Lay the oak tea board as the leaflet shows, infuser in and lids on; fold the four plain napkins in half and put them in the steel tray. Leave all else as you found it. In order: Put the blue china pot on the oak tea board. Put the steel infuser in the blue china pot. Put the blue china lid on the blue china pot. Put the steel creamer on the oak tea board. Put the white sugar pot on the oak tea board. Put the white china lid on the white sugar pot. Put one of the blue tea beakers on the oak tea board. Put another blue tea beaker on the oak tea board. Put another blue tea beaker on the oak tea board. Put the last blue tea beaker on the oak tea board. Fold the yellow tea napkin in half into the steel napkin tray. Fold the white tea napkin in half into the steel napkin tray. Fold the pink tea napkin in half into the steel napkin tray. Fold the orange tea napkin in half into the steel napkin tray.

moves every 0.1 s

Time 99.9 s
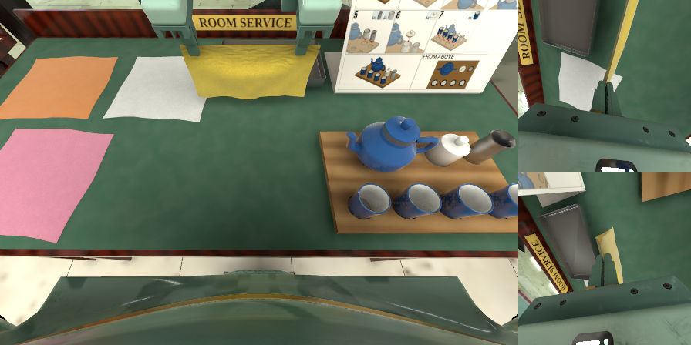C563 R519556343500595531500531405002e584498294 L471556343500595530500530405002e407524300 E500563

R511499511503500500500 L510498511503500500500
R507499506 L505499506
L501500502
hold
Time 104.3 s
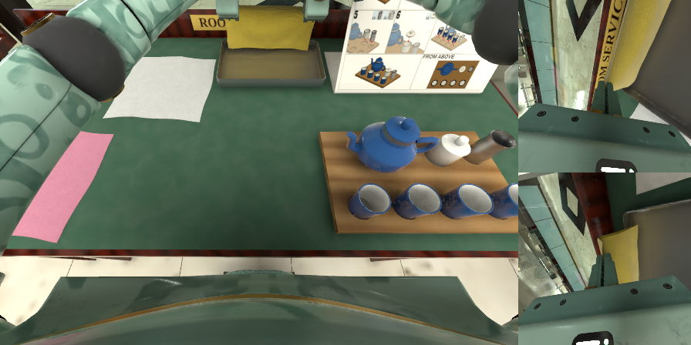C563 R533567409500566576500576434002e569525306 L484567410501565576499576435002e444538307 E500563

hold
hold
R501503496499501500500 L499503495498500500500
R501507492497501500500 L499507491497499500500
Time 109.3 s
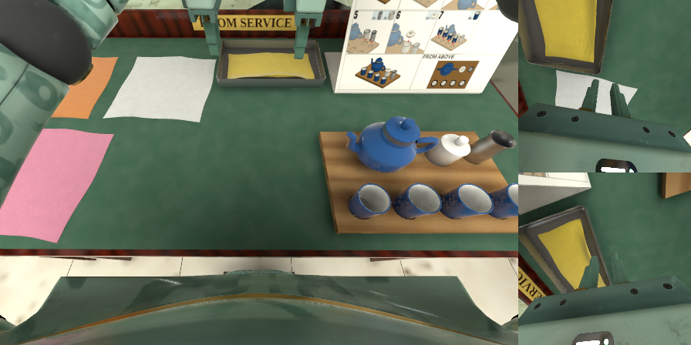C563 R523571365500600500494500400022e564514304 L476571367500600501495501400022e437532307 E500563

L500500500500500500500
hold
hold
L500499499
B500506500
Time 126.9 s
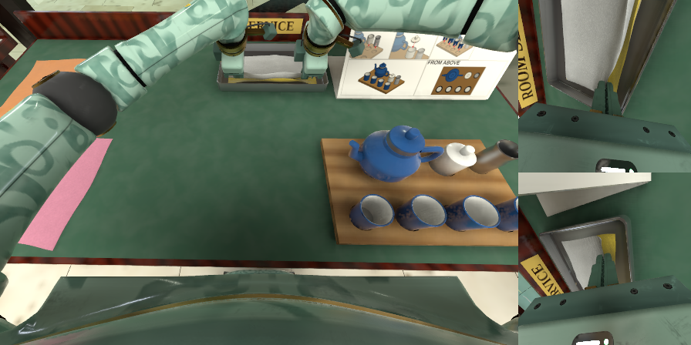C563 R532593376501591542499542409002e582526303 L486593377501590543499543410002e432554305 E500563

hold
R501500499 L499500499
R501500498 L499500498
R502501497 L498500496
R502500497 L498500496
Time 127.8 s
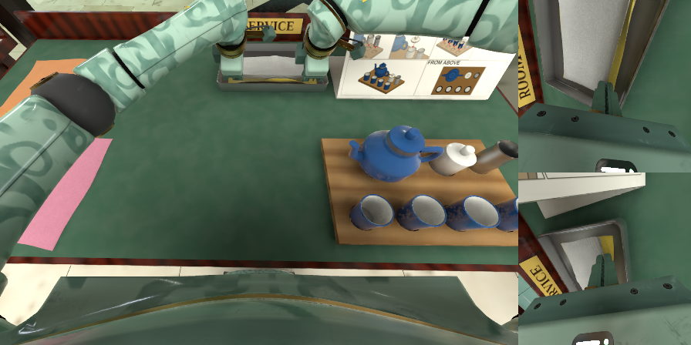C563 R533594374501591542499542409002e583526303 L486594375500591542499542409002e431554304 E500563

hold
hold
R501499499501500500520 L499499499500500500520
hold
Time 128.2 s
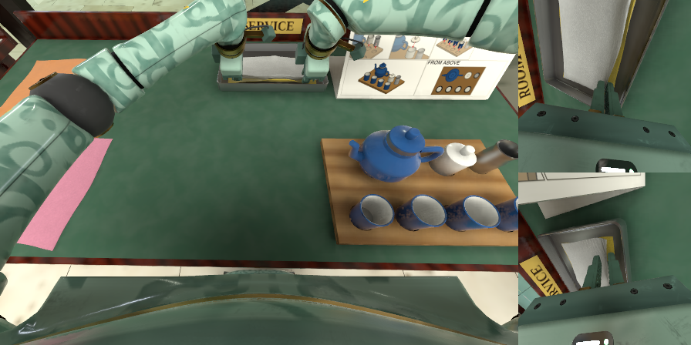C563 R533594374500590543499543410022e584526303 L485594375500591542499542409019e431554304 E500563

hold
hold
R500500500
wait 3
R500491497 L501492497
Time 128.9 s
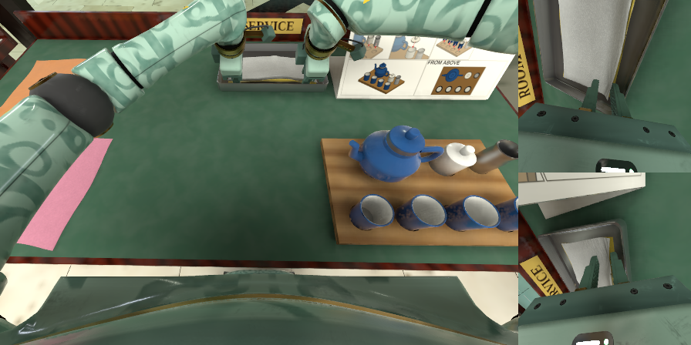C563 R533594374501590543499543410022e584526303 L486594375500591542499542409022e431554304 E500563

R499482494499500500500 L501483494
R499474491 L500475491
R498471488498501500500 L499471489
R497467487494501500500 L497469488495500500500
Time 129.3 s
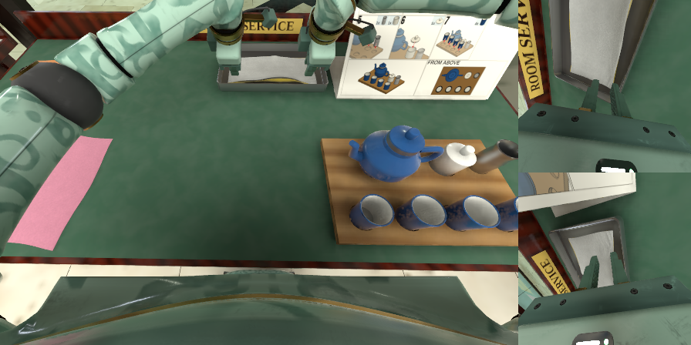C563 R533583370501591540498540409022e585520301 L485583371500591541498541409022e429550305 E500563

R495466485490500501500 L496468486490500499500
R492469483489500501500 L494469484488500500500
R489474481489500500500 L491473481489500500500
R485482477492500500500 L486481478492500500500
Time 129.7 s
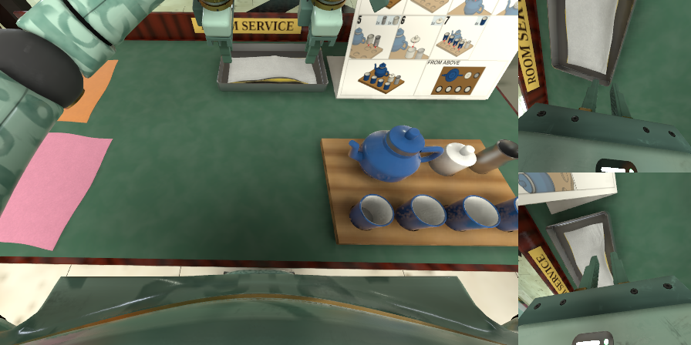C563 R530572364500596528498527404022e582512300 L483572365501596528498528404022e428541306 E500563

R481490473495501500500 L481490475495500500500
R479496471496501500500 L479496472496500500500
R478499470497501500500 L478499470496501500500
R478499470497501500500 L477501470496501500500
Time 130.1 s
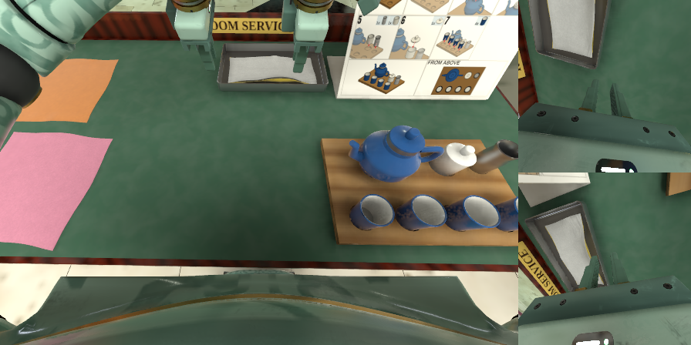C563 R521569352500598521497521402022e580508300 L474569354501597523498523403022e416539304 E500563

R477499469497501500500 L476501470496501501500
R477499469496501500500 L476500470496501501500
R477500469496501500500 L477500470496501500500
R477500469497501500500 L477501469495500500500
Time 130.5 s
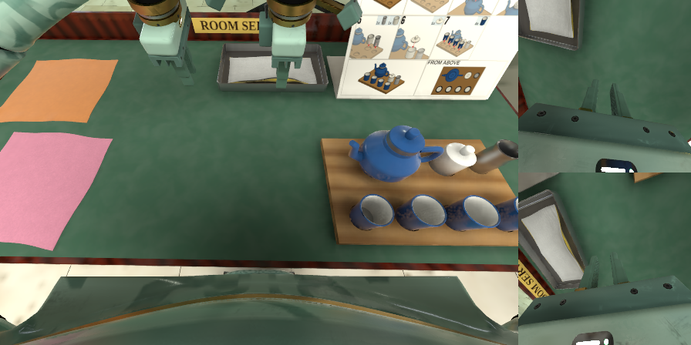C563 R510569338501599516495516401022e576506300 L463570340501598518496518402022e403537299 E500563

R477499469497501500500 L477501469495500500500
R477499469497500500500 L477500470496501500500
R478499470496500501500 L477500470496501500500
R477499469496501501500 L477500470496501500500
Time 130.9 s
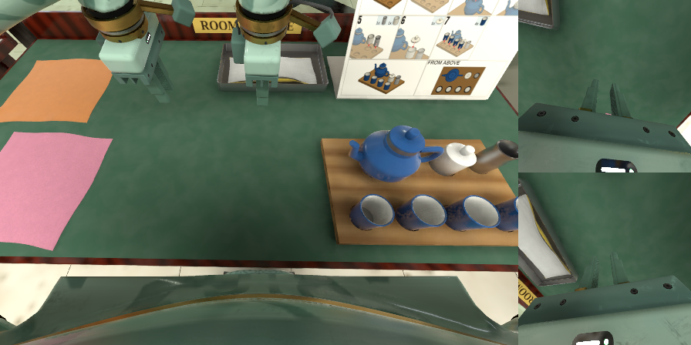C563 R500569325500599511494511401022e570505301 L453570328501599513495513401022e391535291 E500563

R477499469497501500500 L477500470496501500500
R477499469497501500500 L476500469496501501500e477500478
R477499469497501500500 L476500469496500501500
R478500469497501500500 L477500470496500500500
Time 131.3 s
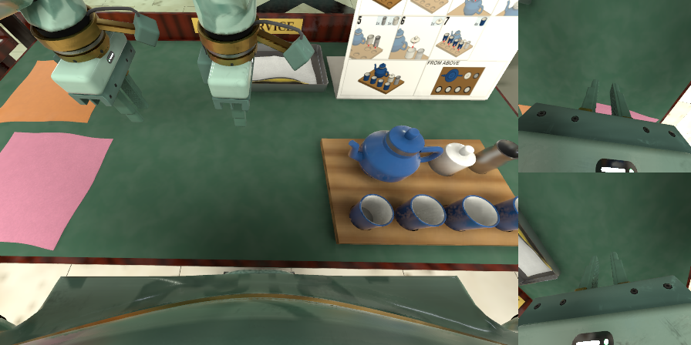C563 R490569312500600507493507401022e562505301 L443570316500600508494508401022e381535282 E500563

R478500470496501500500 L478500470496501500500
R478499471496501501500 L478500471496501500500
R478499472497501501500 L479500472496501500500
R480499474498500501500 L481500474
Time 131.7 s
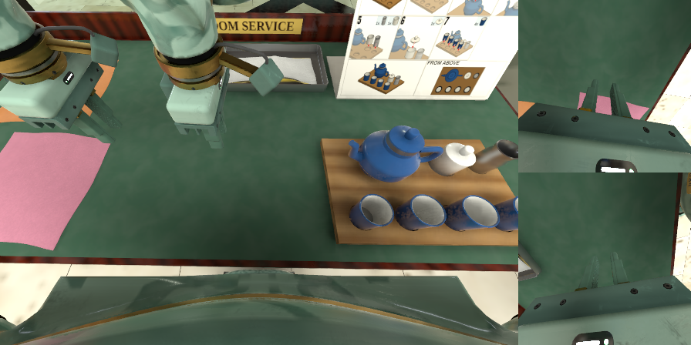C563 R481569300500600503491503400022e554506302 L434570304500600503492503400022e372534271 E500563

R483499477498500500500 L483500477497500500500
R487499481498500500500 L486500482497500500500
R489500485498501500500 L489500486
R494500491 L494500492
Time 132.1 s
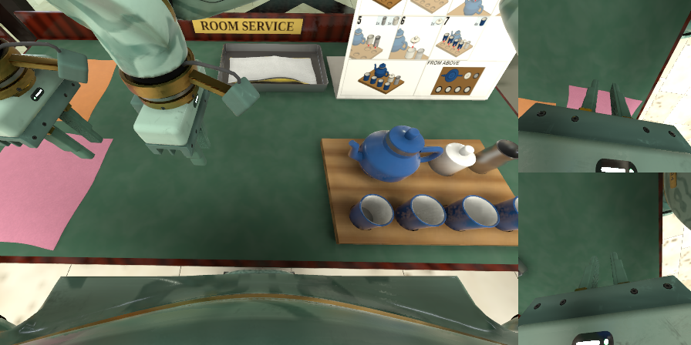C563 R475569293500600500491500400022e547506301 L428570297500600501492501400022e367533261 E500563

L498499496
hold
hold
hold
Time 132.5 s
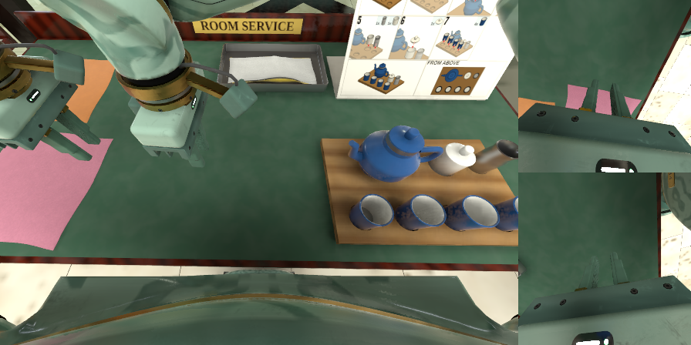C563 R475569292500600500491500400022e546506301 L428570297500600501492501400022e367533260 E500563

B500504500
B500511500
B499519500
B499527500
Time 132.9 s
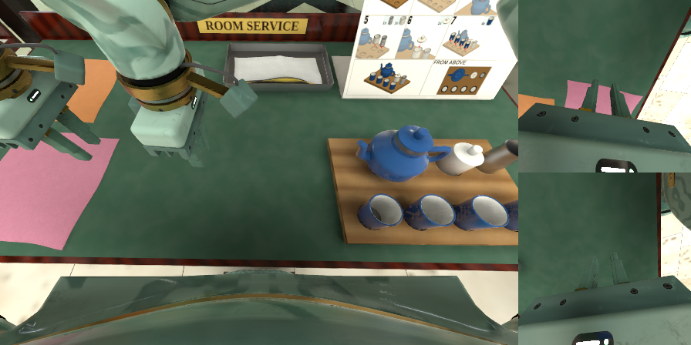C563 R475569292500600500491500400022e548506301 L428570297500600501492501400022e368533260 E500563

B499534500
B499540500
B499545500
B499550500
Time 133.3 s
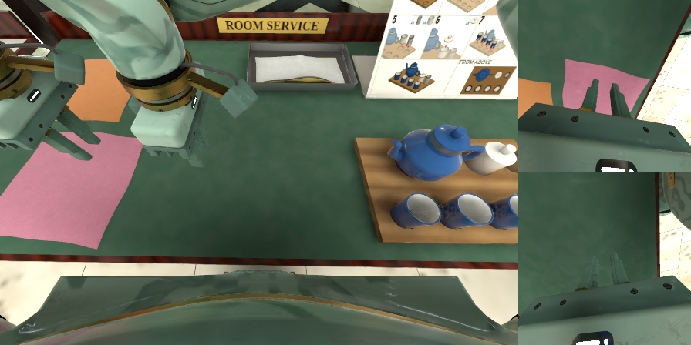C563 R475569292500600500491500400022e549507301 L428570297500600501492501400022e369533261 E500563

B499553499
B499555499
B498555500
B498554500
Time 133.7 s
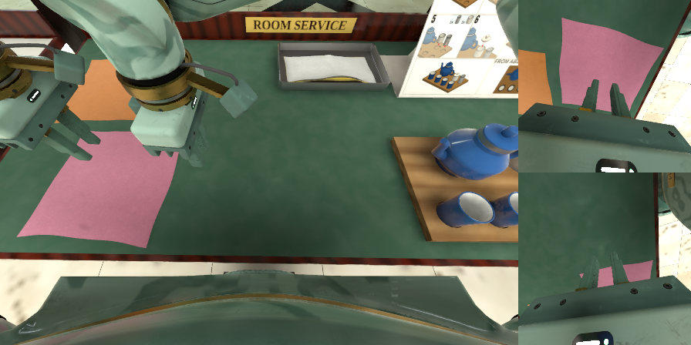C563 R475569292500600500491500400022e550506301 L428570297500600501492501400022e370533260 E500563

B499553500
B499550500
B499546500
B499541500
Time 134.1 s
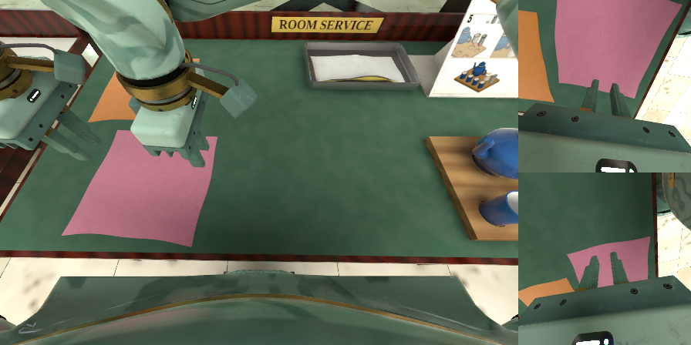C563 R475569292500600500491500400022e549506301 L428570297500600501492501400022e369533260 E500563

B499535500
B499528500
B499520500
B500512500
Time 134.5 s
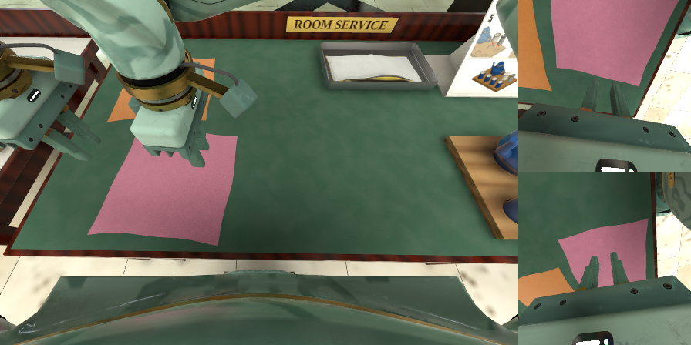C563 R475569292500600500491500400022e548506301 L428570297501600501492501400022e368533260 E500563

hold
hold
hold
hold
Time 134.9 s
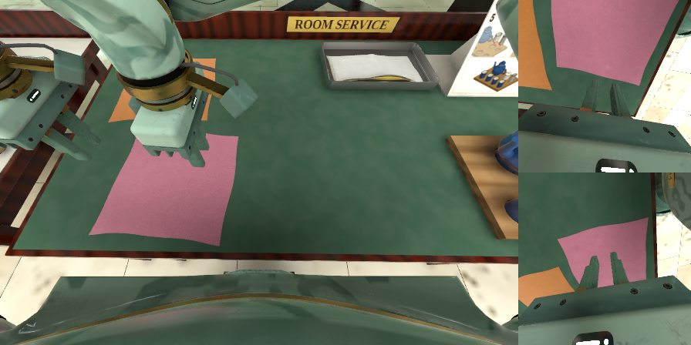C563 R475569292500600500491500400022e546506301 L428570297500600501492501400022e367533260 E500563

hold
hold
R500501500500500500533 L500501500500500500533
R500507500 L500507500
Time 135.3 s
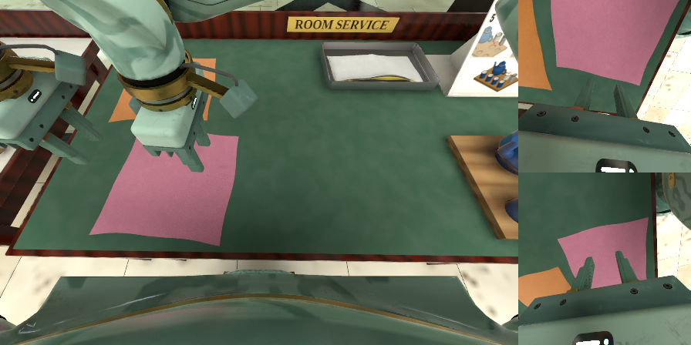C563 R475570293500600500491500400053e546507301 L428571297500600501492501400051e367533260 E500563

R500515500 L500514501500501500500
R501522500 L500521502
R501525500500501500500 L500525502500501500500
R500526501 L500526502500501500500
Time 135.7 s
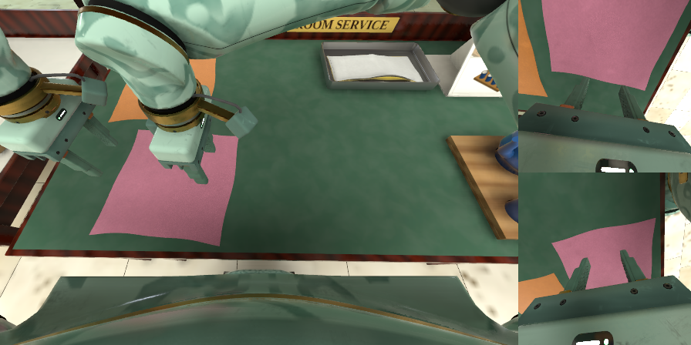C563 R475579293500600500490500401055e546511302 L428580298500600500490500400055e367537260 E500563

R500526501 L499525502500501501500
R500525501 L500523501500501501500
R500522500501501500500 L500521501500501500500
R500519500 L500519500
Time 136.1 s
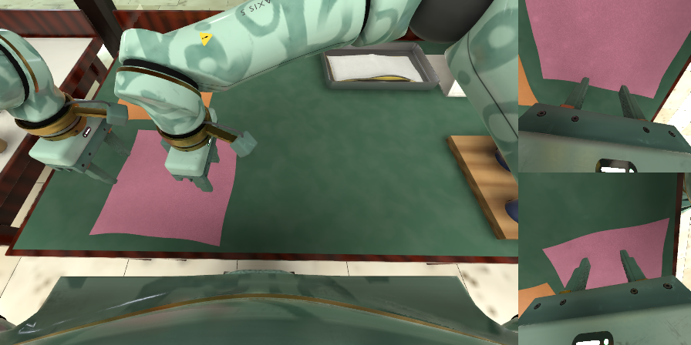C563 R475590294500600500489500401055e545518304 L428590299500600500489500401055e367541259 E500563

R500518499 L500517500
R501516499 L500515499
R501514499 L500513499
R500511500 L500511499
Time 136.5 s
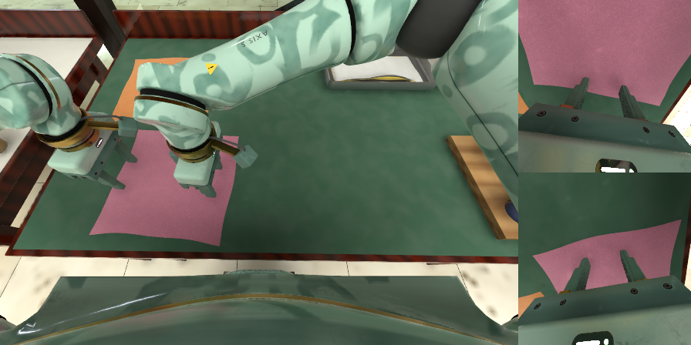C563 R475597293500600500489500401055e544522304 L428597299500600500489500401055e367544259 E500563

R500509500 L500509500
R500507500 L501507500
R500505499 L501505500
R500503499 L500503499
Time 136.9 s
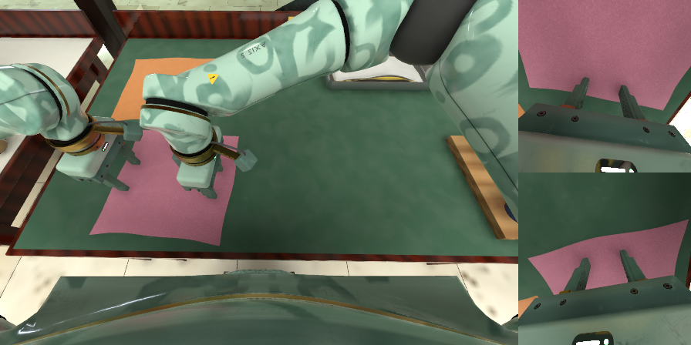C563 R475599294500600500489501401055e543524305 L428599299500600501489501401055e367545259 E500563

hold
L500502499
hold
R500502499500500500494 L500502499499500500494
hold
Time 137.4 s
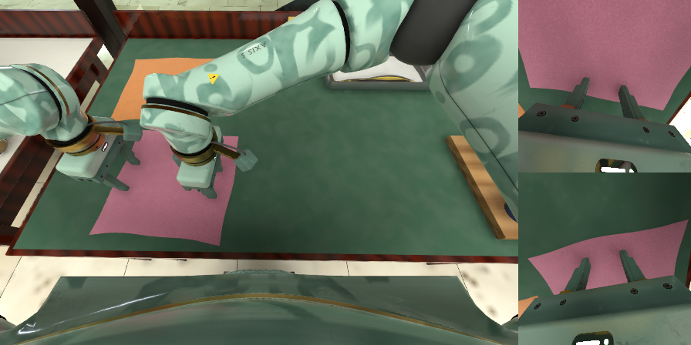C563 R475599294500600500489500401049e543524305 L428599299500600501489501401049e367545259 E500563

R500502500500500500494 L500502499499500500494
hold
R501502500500500500494 L500502498499500500494
hold
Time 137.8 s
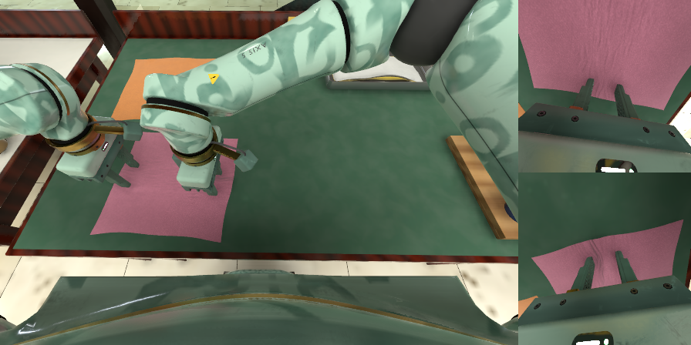C563 R475599294500600500489500401039e544524305 L428599299500600501489501401039e367545259 E500563

R500502500500500500494 L500502498499500500494
hold
R500502500500500499494 L500502499499500500494
hold
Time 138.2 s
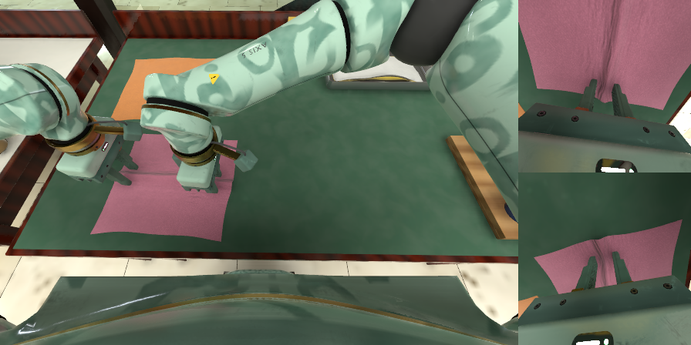C563 R475599294500600500489500401029e543524305 L428599299500600500490500401028e367545259 E500563

R501502500500499500494 L500502499499500500494
hold
R500502500500500500494 L500502498499500500494
hold
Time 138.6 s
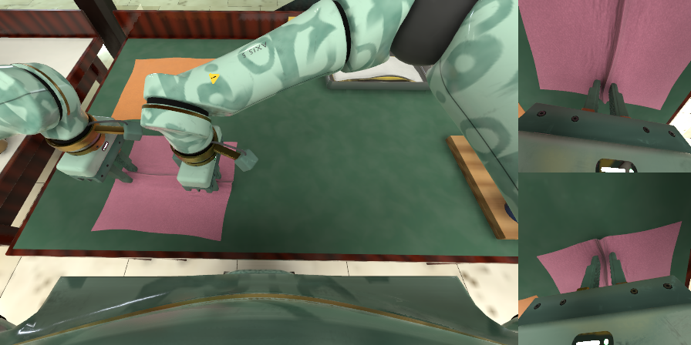C563 R475599294500600500489500401018e544524305 L428599299500600500490500401017e367545259 E500563

R500502499500500500494 L499502498499501500494
hold
R501502500500500500496 L500502499499500500496
hold
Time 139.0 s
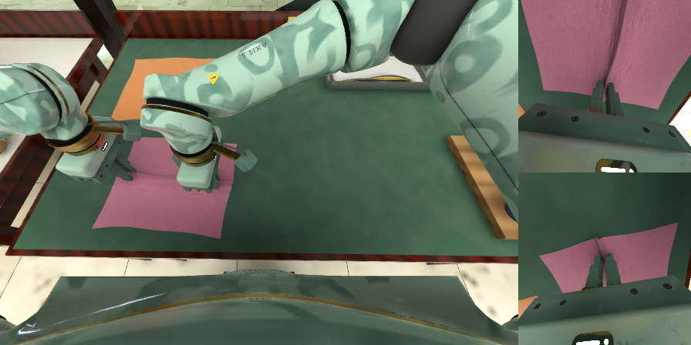C563 R475599294500600500489500401008e544524305 L428599299500600500489500401007e367545259 E500563

R501502500500500499497 L500502498499500500497
hold
R500502500500500500497
hold
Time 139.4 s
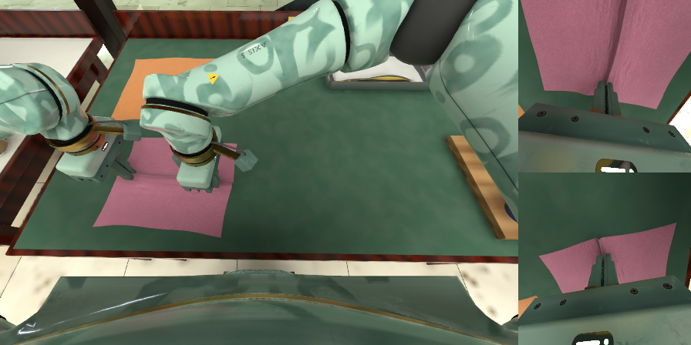C563 R475599294500600500489500401002e544524305 L428599299500600500489500401002e367545259 E500563

L500502499499500500497
R500497500500500500504 L500498499
R500490500 L500491499
R501481500 L500482500500500500504
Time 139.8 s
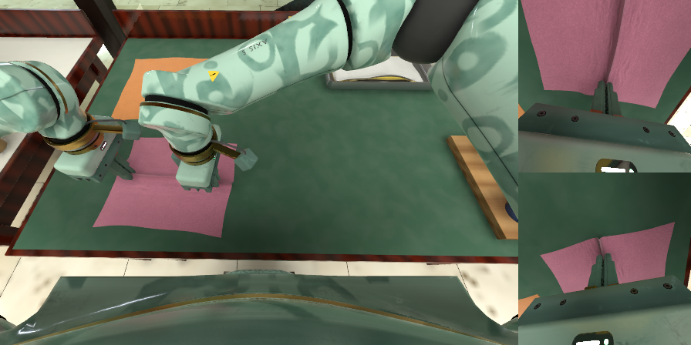C563 R475597293500600500489500401002e544523304 L428598299500600499489499401002e367544259 E500563

R501475499 L500476499
R500472500 L500473499
R500470500 L500471500
R500469500 L500469501
